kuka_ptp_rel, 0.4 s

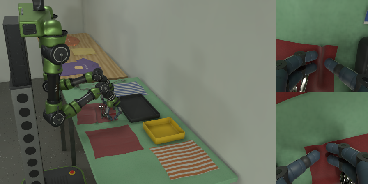R joints -21 -12 123 -18 -75 -153, 423 -129 15, 0 0 -100, -99 13 0, 10, tips 0 -12 142, 12 15 144, -12 15 144. L joints -22 -8 119 -11 -73 -163, 446 97 16, 0 0 -100, 100 -7 0, 11, tips 0 13 143, 12 -16 145, -12 -15 145. Torso joints 637. Base. Camera -42 -1776 1014, 32 84 -43, 94 -35 3

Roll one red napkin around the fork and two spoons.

R: PTP_REL {A1 -0.33, A2 -0.70, A3 0.59, A4 -0.21, A5 0.04, A6 0.35}
R: GRIP(1.0)
R: SET_thumb({thumb_x 0.0, thumb_y -4.6, thumb_z 3.2})
R: SET_index({index_x 0.0, index_y 2.4, index_z 1.9})
R: SET_middle({middle_x 0.0, middle_y 1.8, middle_z 2.0})
L: PTP_REL {A1 -0.34, A2 -0.65, A3 0.40, A4 -0.25, A5 0.21, A6 0.38}
L: GRIP(0.0)
L: SET_thumb({thumb_x 0.0, thumb_y -5.6, thumb_z -1.3})
L: SET_index({index_x 0.0, index_y 5.5, index_z -1.1})
L: SET_middle({middle_x 0.0, middle_y 5.4, middle_z -1.1})
